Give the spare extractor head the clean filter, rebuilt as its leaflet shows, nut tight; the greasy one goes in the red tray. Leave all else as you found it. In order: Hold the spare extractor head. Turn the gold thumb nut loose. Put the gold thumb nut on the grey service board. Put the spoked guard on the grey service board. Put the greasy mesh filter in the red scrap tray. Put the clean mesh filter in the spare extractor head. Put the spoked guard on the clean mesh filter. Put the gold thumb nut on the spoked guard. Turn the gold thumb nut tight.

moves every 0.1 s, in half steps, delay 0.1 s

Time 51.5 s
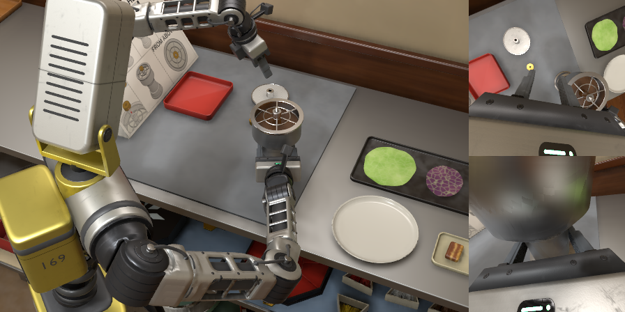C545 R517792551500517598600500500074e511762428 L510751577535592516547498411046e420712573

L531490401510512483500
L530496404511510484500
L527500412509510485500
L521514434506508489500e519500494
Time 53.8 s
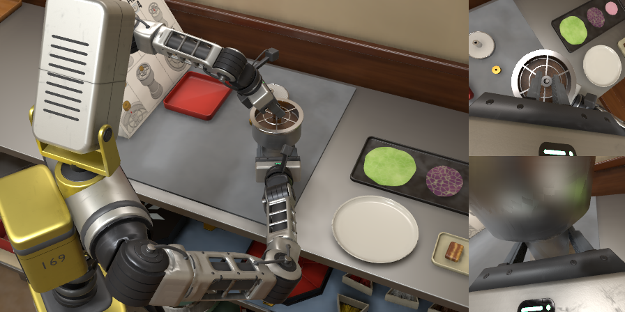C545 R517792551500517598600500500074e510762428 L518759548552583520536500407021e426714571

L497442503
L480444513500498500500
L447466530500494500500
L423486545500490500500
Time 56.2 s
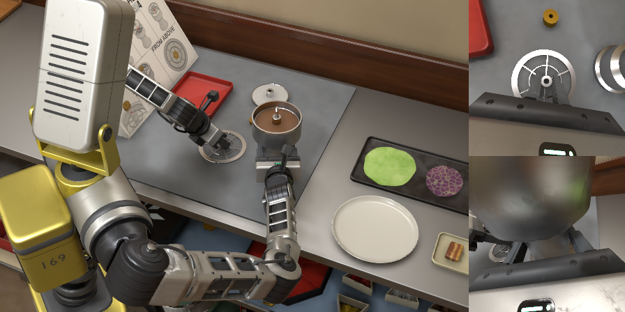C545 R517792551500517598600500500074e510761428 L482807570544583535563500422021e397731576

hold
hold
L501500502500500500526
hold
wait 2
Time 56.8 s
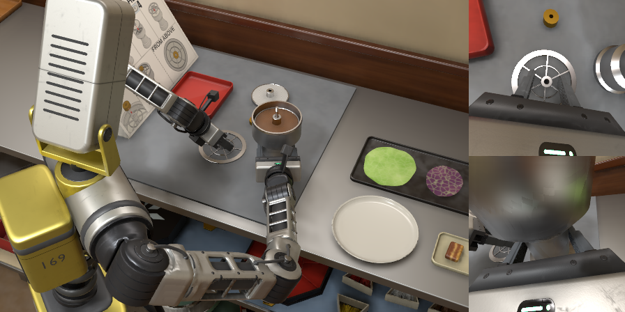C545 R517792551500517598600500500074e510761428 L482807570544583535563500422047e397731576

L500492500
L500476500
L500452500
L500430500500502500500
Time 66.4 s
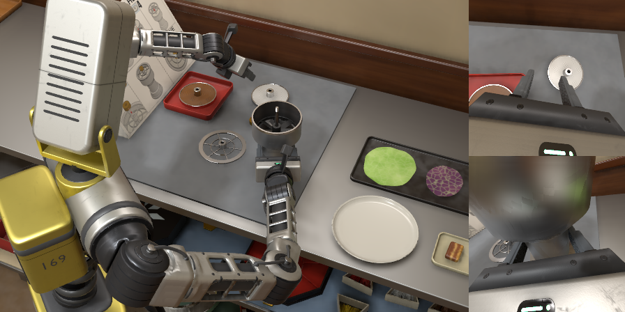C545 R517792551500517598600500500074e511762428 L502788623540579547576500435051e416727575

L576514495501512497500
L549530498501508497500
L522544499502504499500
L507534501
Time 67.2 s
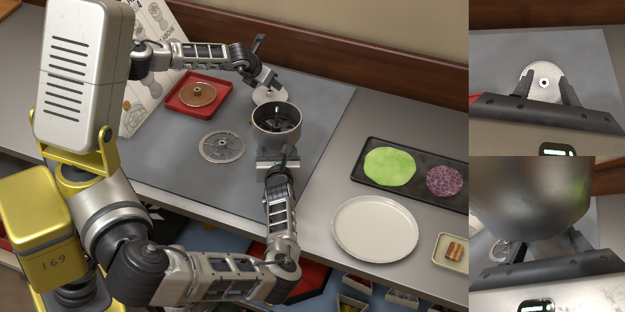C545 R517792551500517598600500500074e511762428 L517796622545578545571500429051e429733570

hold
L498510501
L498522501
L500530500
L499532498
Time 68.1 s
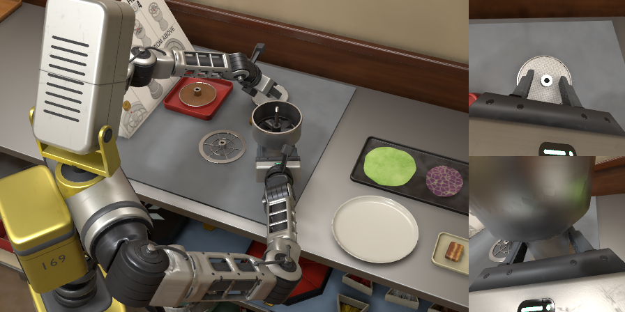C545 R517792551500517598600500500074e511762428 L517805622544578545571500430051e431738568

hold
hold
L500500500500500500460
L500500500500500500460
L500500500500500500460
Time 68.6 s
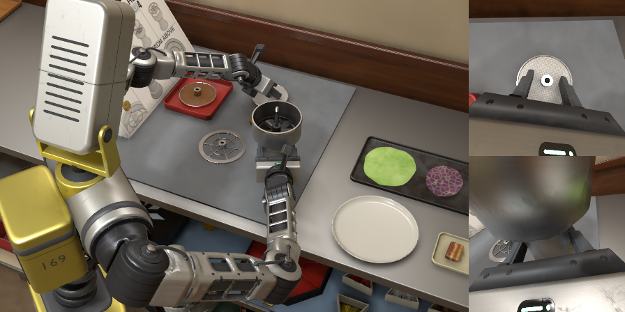C545 R517792551500517598600500500074e511762428 L517805622545578545571500430027e431738568

L500500500500500500490
L500492500500500500490
L500478500500500500490
L499454494
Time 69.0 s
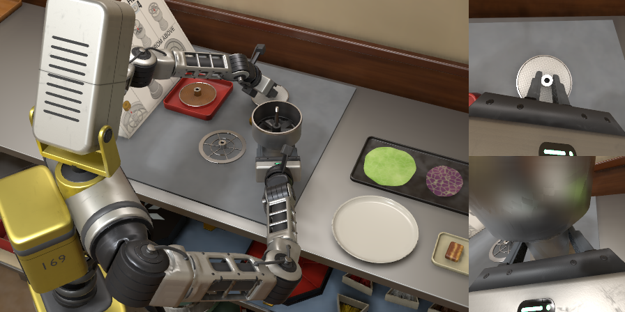C545 R517792551500517598600500500074e511762428 L517804621545578545571500430021e431737568

L501434482500504500500
L502420469500508500500e467454519
L502416455498510501500e468448516
L502416449498512501500
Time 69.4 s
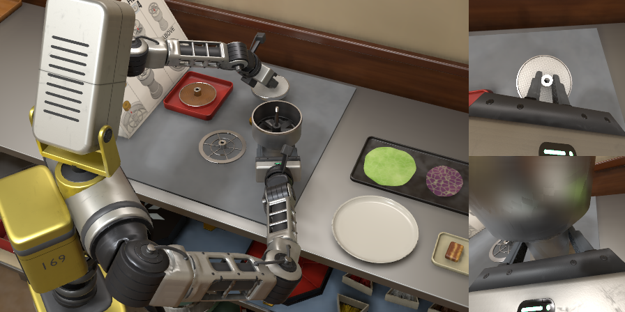C545 R517792551500517598600500500074e511762428 L517791618546577544569500428021e425730572

L503416446500512500500
L503414446500512500500
L504414448498512501500
L503416446498514501500
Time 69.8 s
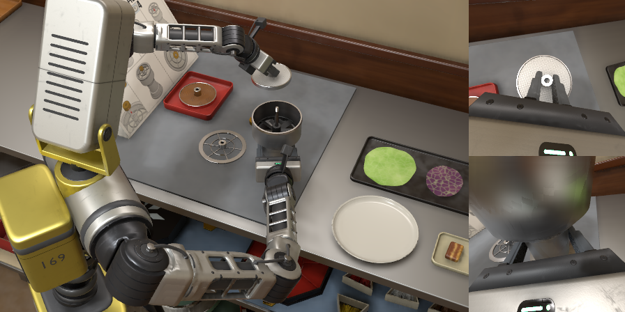C545 R517792551500517598600500500074e510761428 L517772606550577540562500422021e419721574

L503418442500514500500
L503424433500512500500
L502436425500512500500
L504450415500514500500e500472496
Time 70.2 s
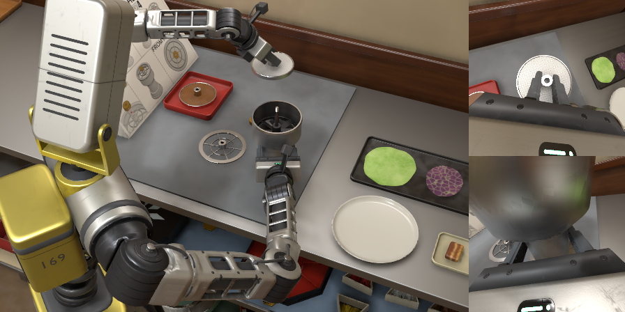C545 R517792551500517599600500500074e510761428 L518752591553577534553500415021e416713574

L503468407498514501500e502474495
L502480401498514501500
L502490399500512500500
L503496403500512500500
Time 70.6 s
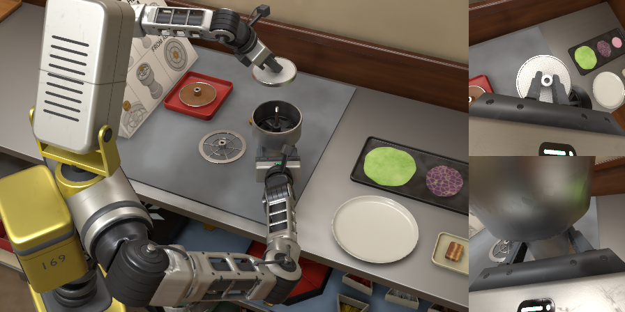C545 R517792551500517599600500500074e511762428 L518746573556578528545500411021e417709573

L505498406500512500500
L502504420498510501500
L502516445498506501500
L501522471500504500500
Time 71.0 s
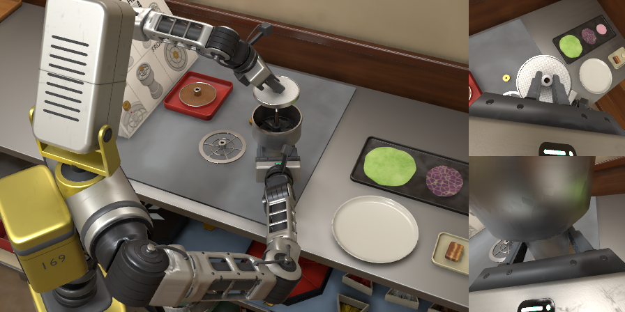C545 R517792551500517599600500500074e511762428 L518746552558578524538500407021e422708572

L500518489
L498510496
L500504500
hold
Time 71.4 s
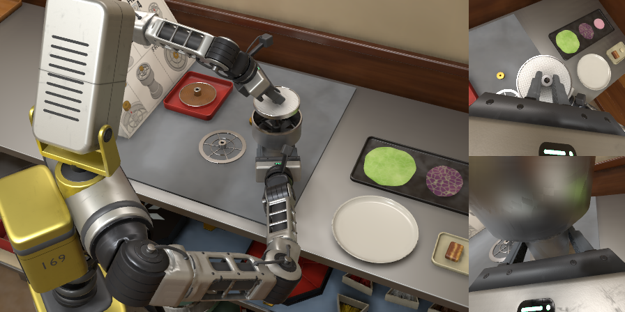C545 R517792551500517599600500500074e510762428 L518749548559578523536500407021e423709571

hold
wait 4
L501506497
L501512497
L501514497
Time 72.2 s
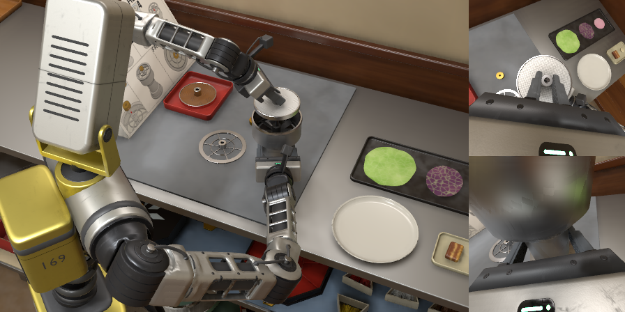C545 R517792551500517598600500500074e511762428 L519750548559578523536500407021e423709571

L499516498
L500524500
L498532501e500504500
L500536500e499510503
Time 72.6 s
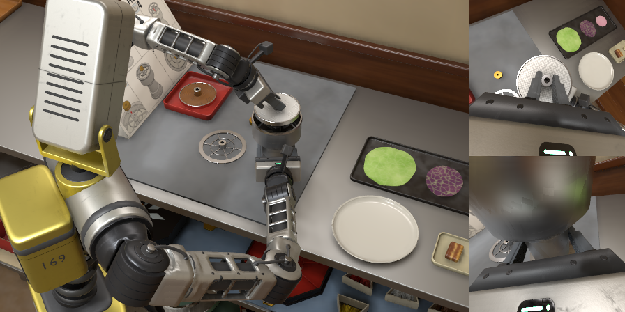C545 R517792551500517598600500500074e511762428 L518756548559578523536500407021e424711572

L500534500e503512501
L498536501e503514501
L499536498
L500528500
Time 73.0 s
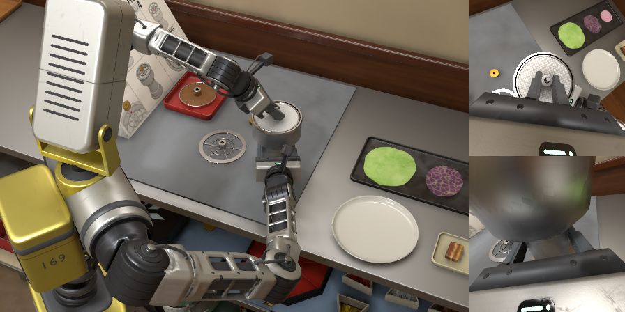C545 R517792551500517598600500500074e510762428 L518763548559578523536500407021e424713572

L500520500
hold
hold
hold
L499502498500500500530
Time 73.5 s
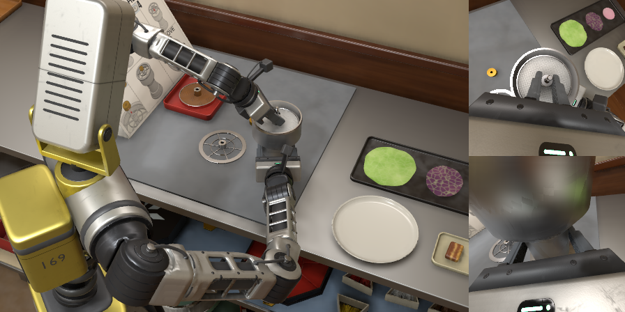C545 R517792551500517598600500500074e510761428 L519766548559577523536500407021e424716572

hold
L500500500
hold
L500492500
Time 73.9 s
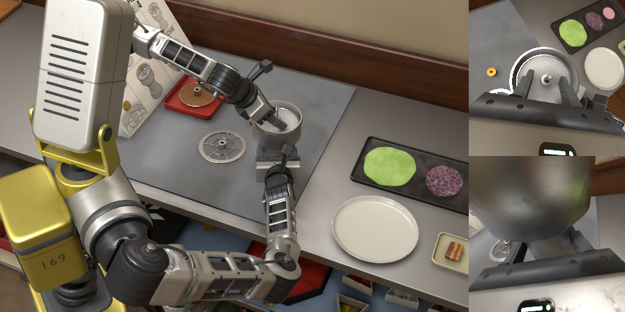C545 R517792551500517598600500500074e510761428 L518767548559578523536500407051e424716572

L500478500
L500460500
L501444502
L497438503
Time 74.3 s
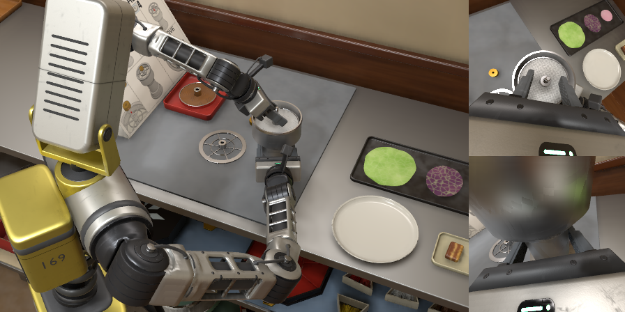C545 R517792551500517598600500500074e510761428 L518762548559577523536500407051e424714572

L490440507
L469454518499496503500
L441478535499492503500e443492514
L422498547499490503500e420498517
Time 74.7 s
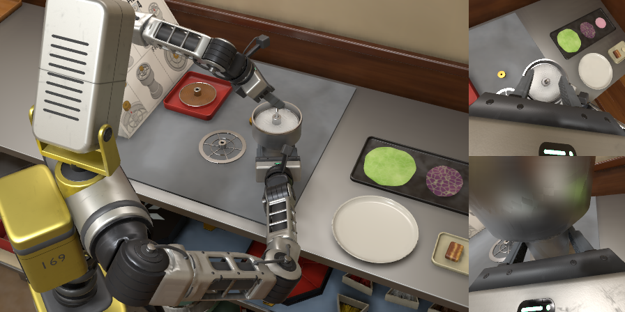C545 R517792551500517598600500500074e510762428 L513749551558578524538500407051e416709574

L415504550499488503500
L415510550497488503500
L417518550497488503500
L424536546499488503500
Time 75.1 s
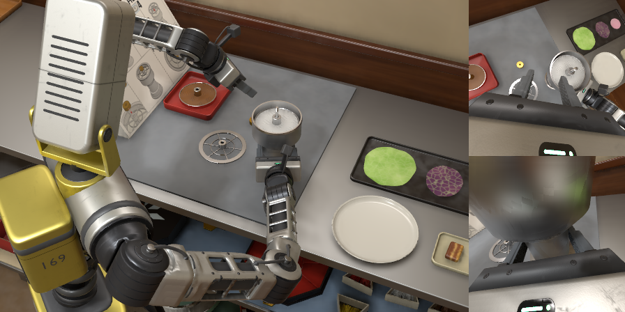C545 R517792551500517598600500500074e511762428 L497750561555579527545499411051e402711576

L438560538499486503500
L458582525498486505500
L479592511498488505500
L492598506499488503500
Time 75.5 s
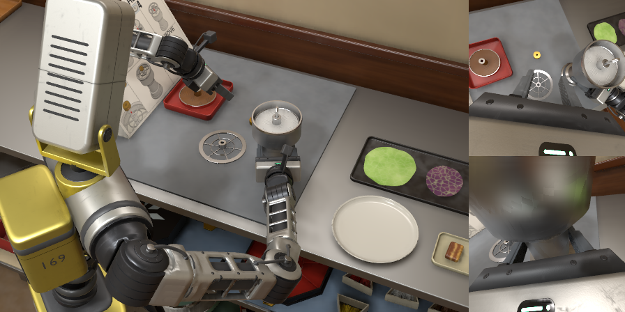C545 R517792551500517598600500500074e511762428 L483765569549581532554500416051e388719576

L496598502499488503500e523520503
L498596501499490503500e526516504
L498590501499490503500e529516502
L498578501e524524500
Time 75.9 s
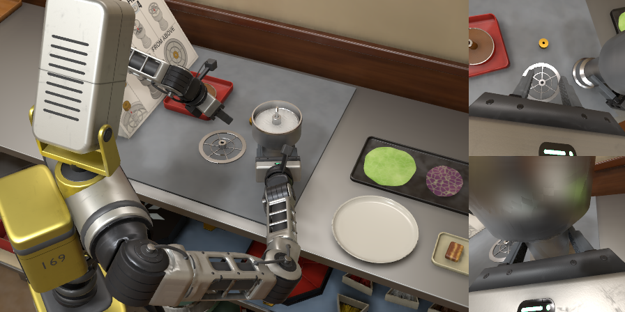C545 R517792551500517598600500500074e511762428 L482784570545582534560500420051e392722577

L499564498e515524500
L499546498e509516500
L500524500e509504500
L500510500e504500500
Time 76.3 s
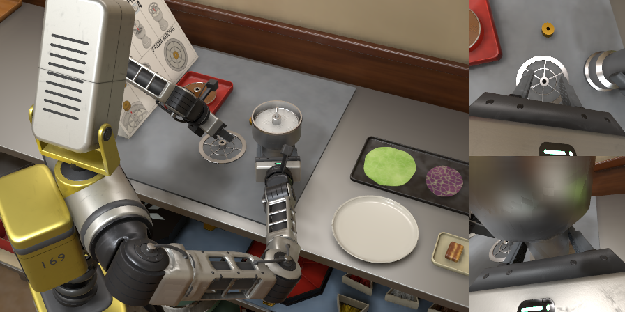C545 R517792551500517598600500500074e510761428 L482798570544583535563500422051e396727577

L500502500e500500500
hold
hold
hold
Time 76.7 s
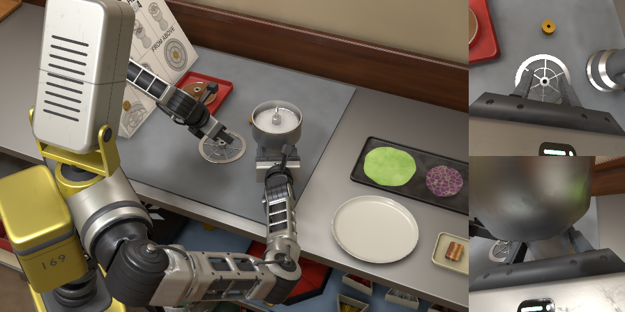C545 R517792551500517598600500500074e511762428 L482800570544583535563500422051e397727577

L500516500
L500530500
L500534500
L500526500
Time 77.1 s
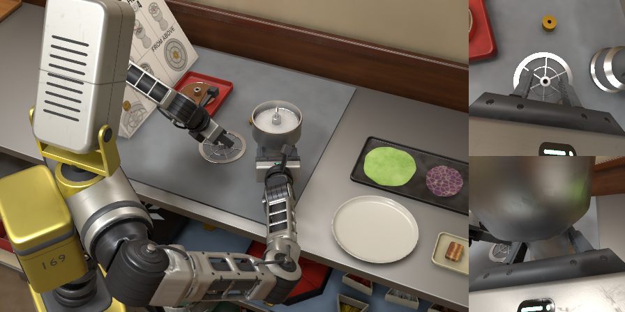C545 R517792551500517598600500500074e511762428 L482804570544583535563500422051e398728577

L498514501
L500504500
hold
hold
L500500500500498500460
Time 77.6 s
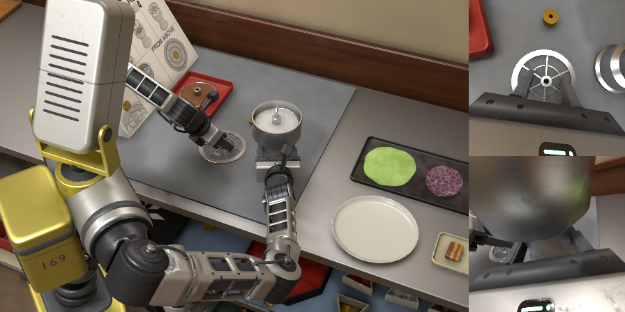C545 R517792551500517598600500500074e511762428 L482807570544583535563500422051e399730576

L500500500500498500460
L500500500500500500470
hold
L500498500
L501486502
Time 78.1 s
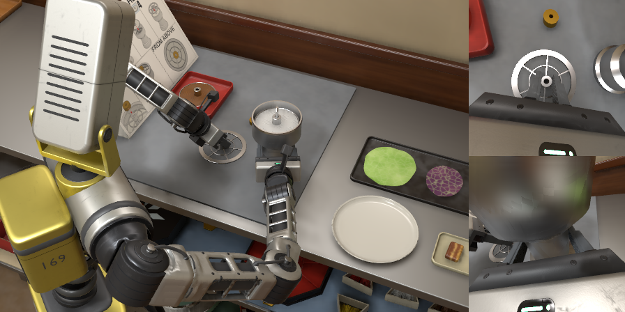C545 R517792551500517598600500500074e511762428 L482807570544583536563500422021e399730576

L501466502
L500442500500502500500
L500422500500504500500
L502408499500508500500
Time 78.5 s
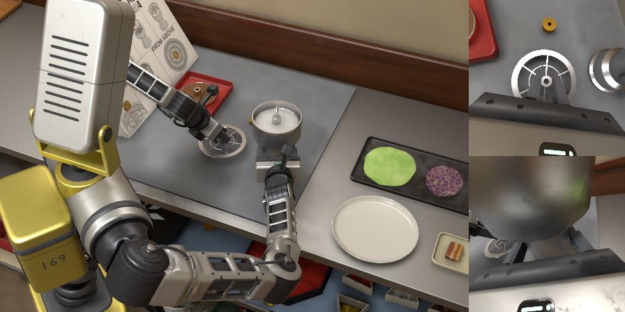C545 R517792551500517598600500500074e511762428 L482799570544583535563500422021e396727577

Re500498500 L502402499500510500500e473466499
L502402499500510500500e479468496
L504402498500510500500e483474496
L504402498500510500500e488478497
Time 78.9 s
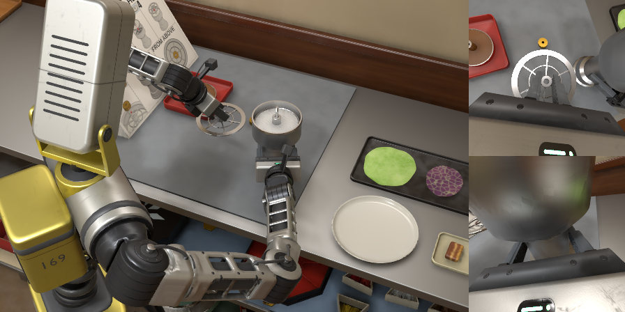C545 R517792551500517598600500500074e511761428 L482776570546583532556500417021e389719576

L507402495500510500500e497476497
L522408486500510500500e520474500
L542418477500512500500e542468501
L562440466500512500500
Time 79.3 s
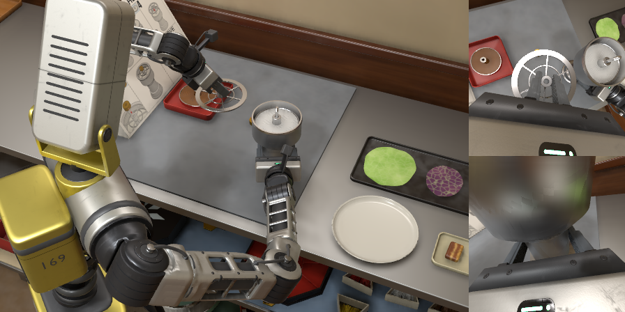C545 R517792551500517598600500500074e511761428 L485757568549583528551500414021e390715576

L577462457500512500500
L586482451500510500500
L588492451499510498500
L584496452499510498500
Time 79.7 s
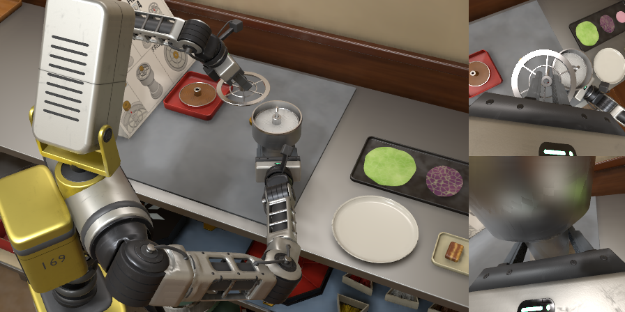C545 R517792551500517598600500500074e511762428 L500748559550583524543500410021e407709575

L575500456500508500500e575484478
L555510467502506499500
L535520480501504497500
L516520491
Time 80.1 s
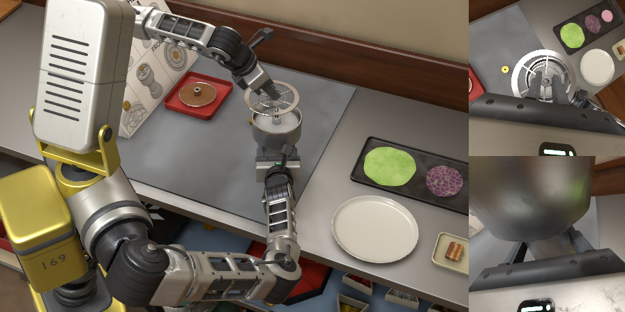C545 R517792551500517598600500500074e510762428 L517748549552583521537500407021e424706571

L505514498
hold
L500502500
hold
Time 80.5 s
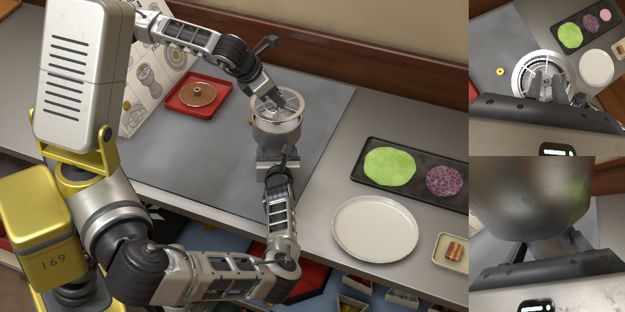C545 R517792551500517598600500500074e511762428 L519751548553583520536500407021e426708570

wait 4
L498506501
L497512499
L497516499
L498518501
